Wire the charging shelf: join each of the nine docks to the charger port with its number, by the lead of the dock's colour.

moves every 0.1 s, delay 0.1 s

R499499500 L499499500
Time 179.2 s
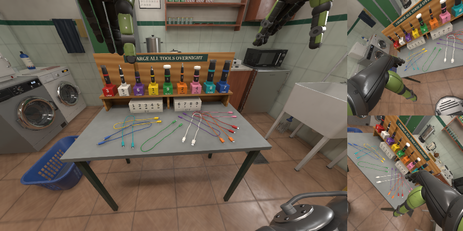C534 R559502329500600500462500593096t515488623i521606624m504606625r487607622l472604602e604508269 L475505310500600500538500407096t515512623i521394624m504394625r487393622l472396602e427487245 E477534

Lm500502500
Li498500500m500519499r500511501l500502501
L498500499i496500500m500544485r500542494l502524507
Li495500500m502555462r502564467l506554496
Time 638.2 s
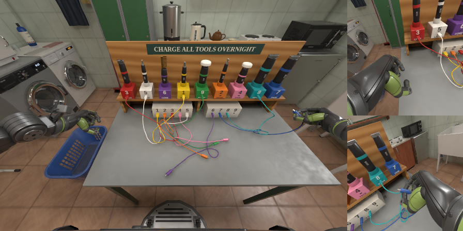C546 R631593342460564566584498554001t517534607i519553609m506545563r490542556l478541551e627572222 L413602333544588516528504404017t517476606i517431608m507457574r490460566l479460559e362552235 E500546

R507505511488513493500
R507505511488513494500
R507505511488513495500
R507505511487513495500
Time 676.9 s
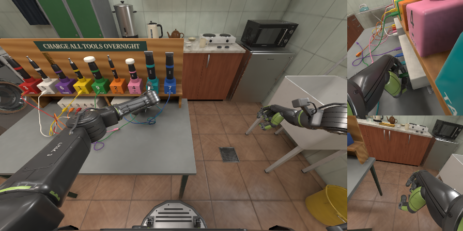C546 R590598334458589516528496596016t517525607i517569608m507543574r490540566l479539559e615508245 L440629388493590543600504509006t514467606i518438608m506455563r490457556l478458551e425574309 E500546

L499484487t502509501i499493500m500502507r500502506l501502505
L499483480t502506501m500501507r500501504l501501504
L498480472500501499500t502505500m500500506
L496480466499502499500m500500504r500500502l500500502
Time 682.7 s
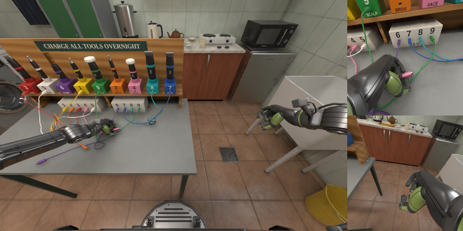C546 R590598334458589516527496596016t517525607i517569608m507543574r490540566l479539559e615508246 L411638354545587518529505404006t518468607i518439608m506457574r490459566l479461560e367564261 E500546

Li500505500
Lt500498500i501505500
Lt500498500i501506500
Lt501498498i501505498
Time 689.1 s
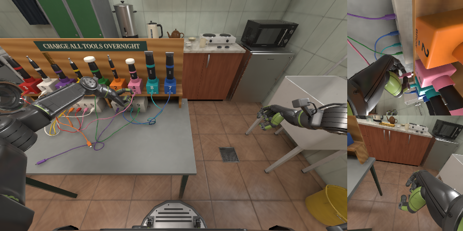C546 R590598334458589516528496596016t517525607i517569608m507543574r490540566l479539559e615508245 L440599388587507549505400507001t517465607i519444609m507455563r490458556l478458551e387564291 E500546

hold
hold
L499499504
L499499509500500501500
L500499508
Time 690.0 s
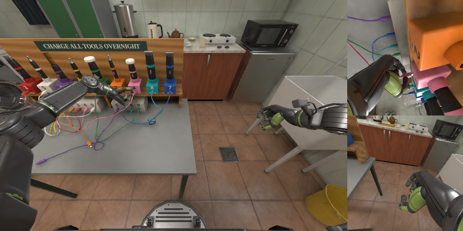C546 R590598334458589516528496596016t517525607i517569608m507543574r490540566l479539559e615508245 L440599392587508548506400507000t517465607i518444609m507455563r490458556l478458551e390564294 E500546

L501499501
L502500501
L502500501
hold
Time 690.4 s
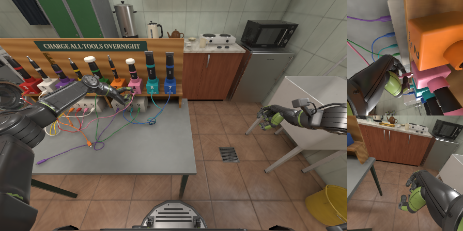C546 R590598334458589516527496596016t517525607i517569608m507543574r490540566l479539559e615508246 L440599392587508549506400507000t517465607i518444609m507455563r490458556l478458551e390564295 E500546

L500498500
L499497501499500500500
L499497502498500500500
L500497503
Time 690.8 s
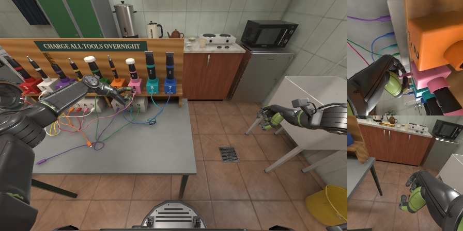C546 R590598334458589516528496596016t517525607i517569608m507543574r490540566l479539559e615508246 L440599392587509548506401508000t516465607i518444609m507455563r490458556l478458551e391564295 E500546

L500497504499500500500
L499497504
hold
hold
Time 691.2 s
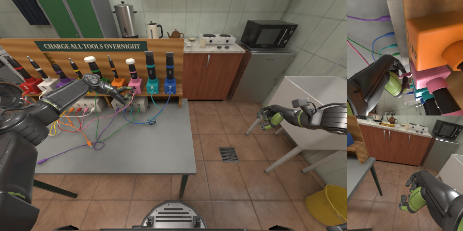C546 R590598334458589516528496596016t517525607i517569608m507543574r490540566l479539559e615508246 L440599393587510548506401510000t516465606i518444610m507455563r490458556l478458551e392564296 E500546

L500498502
hold
hold
L499498503
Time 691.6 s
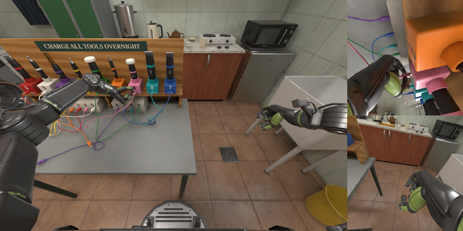C546 R590598334458589516527496596016t517525607i517569608m507543574r490540566l479539559e615508246 L440599393587510548506401510000t516465606i518444610m507455563r490458556l478458551e392564296 E500546

L499498505
hold
hold
L500498502
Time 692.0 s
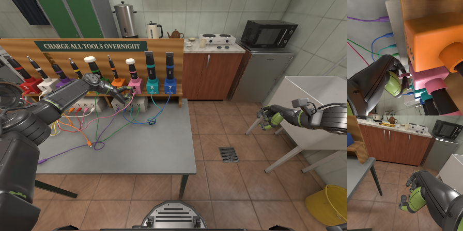C546 R590598334458589516527496596016t517525607i517569608m507543574r490540566l479539559e615508246 L440599394587510548506401510000t515465606i518444610m507455563r490458556l478458551e393564297 E500546

hold
hold
hold
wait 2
L500497501499499500500
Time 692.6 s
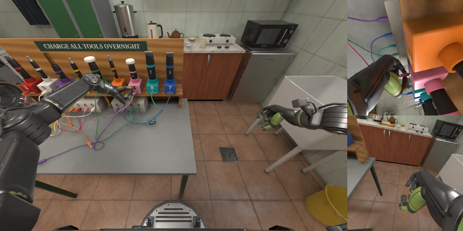C546 R590598334458589516527496596016t517525607i517569608m507543574r490540566l479539559e615508246 L440599394587510548506401510000t516465606i518444610m507455563r490458556l478458551e393564297 E500546

L500496502497499500500t506474482i507526478r500499500
L499496503496500500500t506474481
L499496503497500500500
L500498503501500500500t506474481i507527477
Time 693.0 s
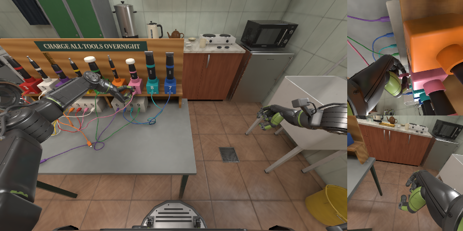C546 R590598334458589516528496596016t517525607i517569608m507543574r490540566l479539559e615508246 L440599394587513548506401515000t515464606i518443610m507455563r490457556l478458551e395563299 E500546

L500499504504500500500
L501499503501499499500
L502498504496499499500
L501496504492499500500
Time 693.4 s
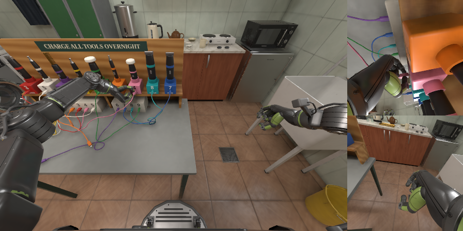C546 R590598334458589516527496596016t517525607i517569608m507543574r490540566l479539559e616508246 L440599395587512548505401516000t515464605i518443610m507455563r490457556l478458551e397563300 E500546

L500496504492499500500
L500497505498500500500e508494504
L500499504505500500500
L499499502505500500500
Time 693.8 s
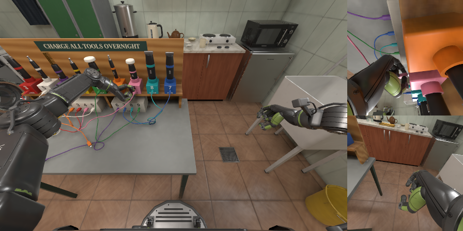C546 R590598334458589516527496596016t517525607i517569608m507543574r490540566l479539559e615508246 L440598395587514548506402519000t514463605i518442610m507455563r490457556l478458551e398561301 E500546

hold
hold
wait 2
L499499501
L499499500502500500500
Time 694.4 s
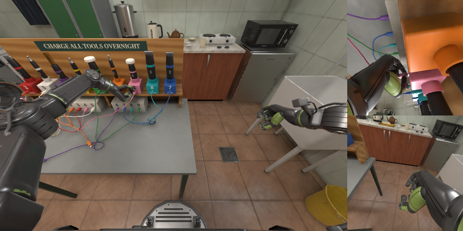C546 R590597334458589516527496596016t517525607i517569608m507543574r490540566l479539559e615508246 L440598395587514548506402518000t514463605i518442610m507455563r490457556l478458551e398561301 E500546

L499500500503500500500
L499500499503500500500
L499500499502500500500
L499500498501500500500
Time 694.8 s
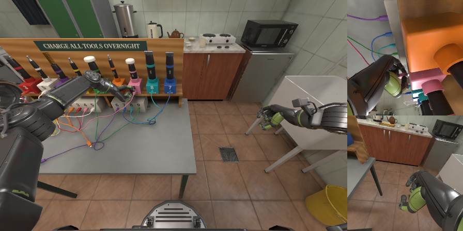C546 R590598334458589516527496596016t517525607i517569608m507543574r490540566l479539559e615508246 L440598395587512548506401514000t514463605i518443610m507455563r490457556l478458551e396562299 E500546

hold
hold
L499500487
L499500476t507476484i507527478
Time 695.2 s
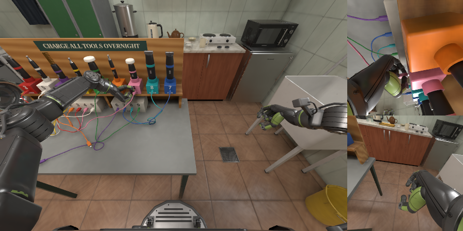C546 R590598334458589516528496596016t517525607i517569608m507543574r490540566l479539559e615508245 L440599393587512548506401514000t514463605i518443610m507455563r490457556l478458551e393562297 E500546

L498499468
L498499467500502501500t506477485i506526479
L497501474500507505500
L497502483499512508500
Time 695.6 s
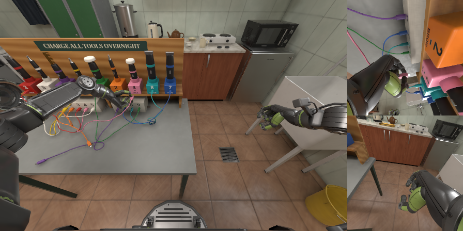C546 R590597334458589516527496596016t517525607i517569608m507543574r490540566l479539559e615508246 L439599381588515544510401514000t514463606i518443610m507455563r490457556l478458551e383561288 E500546

L496503490499514510500
L496504493500515511500e509490511
L495504493501515512500e509490511
L495504493501515512500
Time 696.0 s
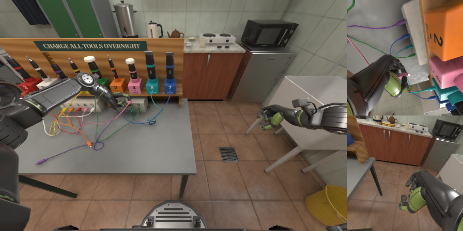C546 R590598334458589516528496596016t517525607i517569608m507543574r490540566l479539559e615508245 L437602376592530524529405509000t514463606i518443610m507455563r490457556l478458551e386558291 E500546

L495504493502515512500
L495503493503515512500
L495504493503515511500
L496505493504514511500
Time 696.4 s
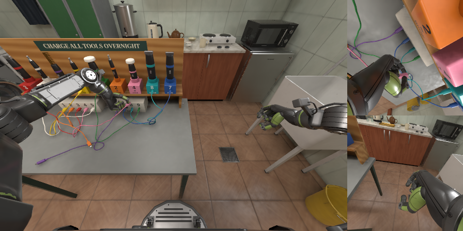C546 R590598334458589516528496596016t517525607i517569608m507543574r490540566l479539559e615508245 L435605373589546505546411497000t514463606i518443610m507455563r490457556l478458551e389556294 E500546

L496505492505514511500
L496504492506515511500
L496504492506514511500
L496505492506514511500
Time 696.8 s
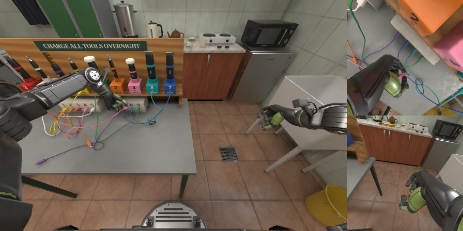C546 R590598334458589516527496596016t517525607i517569608m507543574r490540566l479539559e615508245 L433608369579560491558421479000t514463606i518443610m507455563r490457556l478458551e388554294 E500546

L496505491507514510500
L496505491508514509500
L496505491509514509500
L496506491510514509500e490497491
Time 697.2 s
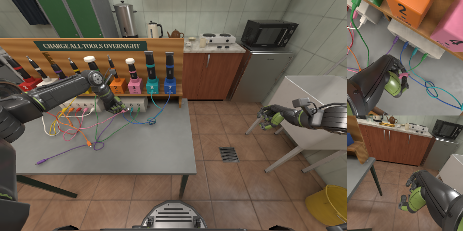C546 R590598334458589516527496596016t517525607i517569608m507543574r490540566l479539559e615508245 L431611365566573483562434457000t514463606i518443610m507455563r490457556l478458551e386554291 E500546

L495506490510514508500e489497489
L496506490510514507500e489499488
L496506489511514506500e487501487
L495506489512514506500
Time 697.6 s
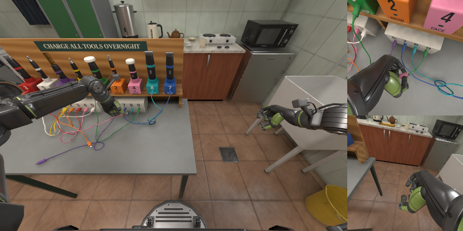C546 R590598334458589516527496596016t517525607i517569608m507543574r490540566l479539559e615508245 L429615361554583483557450435000t514463606i518443610m507455563r490457556l478458551e380553286 E500546

L495506489512513505500
L495507489512513504500
L495507489513514503500
L495507489513514503500
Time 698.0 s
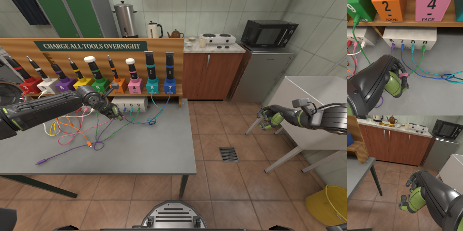C546 R590598334458589516527496596016t517525607i517569608m507543574r490540566l479539559e615508245 L426619357544589489544468416000t514463606i518443610m507455563r490457556l478458551e375555277 E500546

L494507488513513502500
L494507488513513500500
L494508488514513499500
L494508488514513499500
